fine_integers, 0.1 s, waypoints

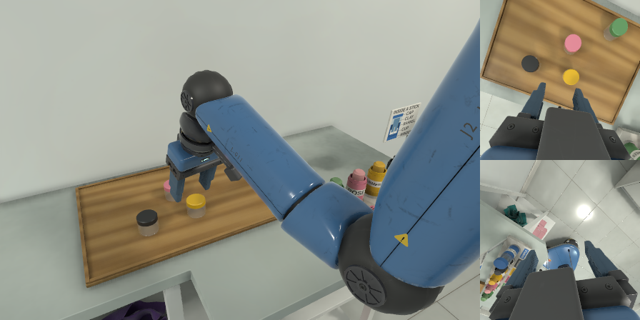R 637 -213 205, 0 0 -100, -17 -99 0, 94. L 400 531 109, 25 23 -94, 68 -73 0, 56. Base. Camera -103 397 475, 86 6 -51, 8 -100 1
63672,-21330,20539,-31294,2681,-29,9400,40034,53080,10941,-27672,-10918,-4838,5561,0,0,0

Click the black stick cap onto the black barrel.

63667,-21284,20587,-31320,2500,-32,9400,39049,58122,10500,-26531,-12660,-4863,5561,-31,-58,1
